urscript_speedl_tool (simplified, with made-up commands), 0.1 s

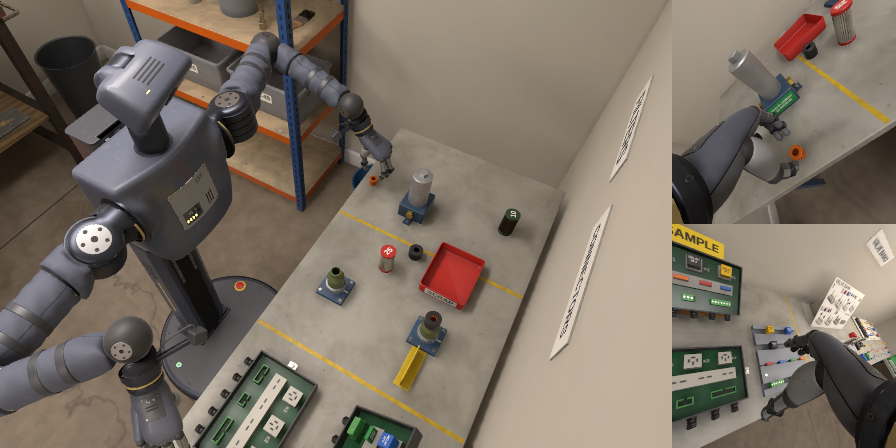R -276 904 195, 0 100 0, 35 0 -94, 96, tips 15 -12 123, 21 106 124, 4 106 125, -13 107 122, -28 104 102. L 121 1080 985, 0 100 0, -82 0 58, 42, tips 15 -18 124, 24 -75 125, 6 -75 125, -10 -40 66, -22 -39 60. Base. Camera 1141, 0 81 59, 100 0 0

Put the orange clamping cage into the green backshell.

right: speedl(in_tool([0.000, 0.000, 0.000, 0.00, 0.00, 0.00]), a=5)
right: rq_move(0)
right: set_thumb([0.000, 0.000, 0.000])
right: set_index([0.000, 0.000, 0.000])
right: set_middle([0.000, 0.000, 0.000])
right: set_ring([0.000, 0.000, 0.000])
right: set_little([0.000, 0.000, 0.000])
left: speedl(in_tool([-0.006, 0.002, 0.005, -0.01, 0.00, -0.04]), a=5)
left: rq_move(143)
left: set_thumb([0.000, 0.000, 0.000])
left: set_index([0.000, 0.000, 0.000])
left: set_middle([0.000, 0.000, 0.000])
left: set_ring([0.000, 0.000, 0.000])
left: set_little([0.000, 0.000, 0.000])
set_base([0.000, 0.000, 0.00])
